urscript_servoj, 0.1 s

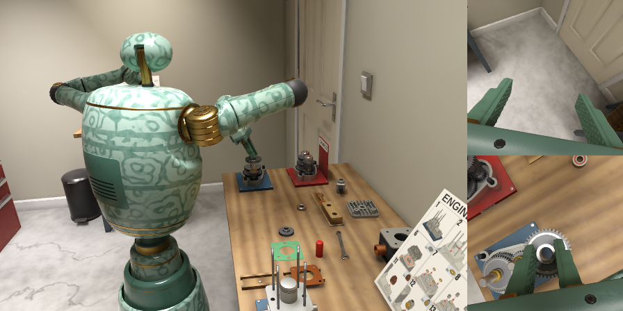R joints 112 34 -109 131 126 -123 25, 387 -196 167, 18 -40 -90, -92 -39 -1, 23. L joints 46 96 -23 126 -123 72 16, 483 413 306, 70 -2 -72, -4 -100 -1, 79. Torso joints 297. Base. Camera -711 -938 691, 74 56 -37, 59 -81 -6
servoj([1.9626, 0.5856, -1.9005, 2.2810, 2.1949, -2.1464, 0.4442]) # right
rq_move(202) # right
servoj([0.7960, 1.6696, -0.4037, 2.1990, -2.1489, 1.2551, 0.2853]) # left
rq_move(73) # left
set_torso([0.297])
set_base([0.000, 0.000, 0.0000])

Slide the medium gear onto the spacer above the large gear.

servoj([1.9245, 0.5218, -1.8100, 2.1402, 2.1758, -2.1864, 0.2358]) # right
rq_move(255) # right
servoj([0.7949, 1.6692, -0.4060, 2.1986, -2.1492, 1.2521, 0.2862]) # left
set_base([0.000, 0.000, 0.0003])
